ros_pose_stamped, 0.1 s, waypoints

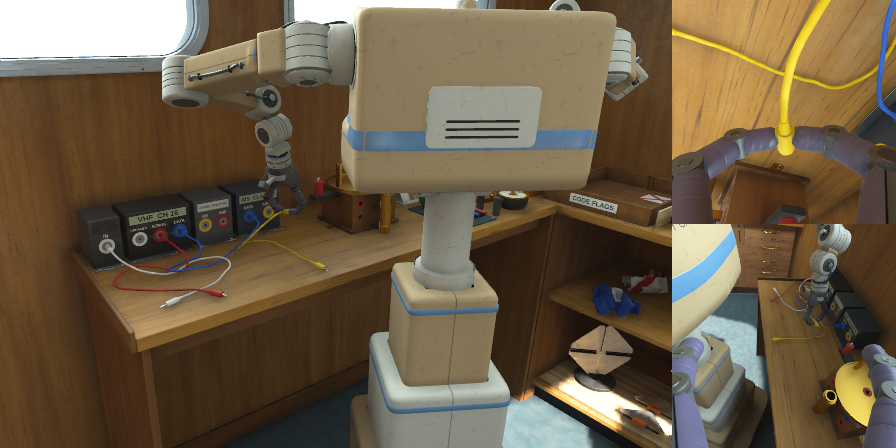R 319 -117 451, -26 86 -44, 93 34 11, 126, tips 0 -74 146, 0 74 147. L 343 313 102, 21 -13 -97, 54 84 0, 8, tips 0 13 129, 0 -11 130. Base. Camera -967 343 562, 93 -11 -35, -11 -99 2
right_pose: {position: {x: 0.3188, y: -0.1174, z: 0.4509}, orientation: {x: -0.461, y: -0.712, z: -0.341, w: 0.405}}
right_gripper: {position: 0.1261}
right_thumb: {thumb_x: 0.0000, thumb_y: -0.0744, thumb_z: 0.1461}
right_index: {index_x: 0.0000, index_y: 0.0736, index_z: 0.1467}
left_pose: {position: {x: 0.3431, y: 0.3131, z: 0.1016}, orientation: {x: 0.282, y: 0.951, z: -0.035, w: 0.122}}
left_gripper: {position: 0.0079}
left_thumb: {thumb_x: 0.0000, thumb_y: 0.0133, thumb_z: 0.1292}
left_index: {index_x: 0.0000, index_y: -0.0113, index_z: 0.1300}
base: {forward: 0.0000, left: 0.0000, turn_left: 0.000}

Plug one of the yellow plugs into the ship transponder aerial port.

right_pose: {position: {x: 0.3193, y: -0.1181, z: 0.4507}, orientation: {x: -0.461, y: -0.711, z: -0.341, w: 0.406}}
left_pose: {position: {x: 0.3502, y: 0.3138, z: 0.1014}, orientation: {x: 0.235, y: 0.963, z: -0.030, w: 0.128}}
left_gripper: {position: 0.0000}
left_thumb: {thumb_x: 0.0000, thumb_y: 0.0042, thumb_z: 0.1241}
left_index: {index_x: 0.0000, index_y: 0.0037, index_z: 0.1209}
base: {forward: -0.0001, left: 0.0000, turn_left: 0.000}
